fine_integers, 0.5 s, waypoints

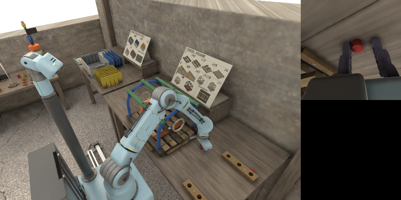R 599 -20 13, 0 1 -100, -25 -97 -1, 32. Base. Camera -6 -510 950, 39 70 -60, 84 -53 -8
59919,-1978,1303,-31059,3977,62,3247,0,0,0

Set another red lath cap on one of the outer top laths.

59928,-2121,1303,-31050,3980,55,24,2,4,0
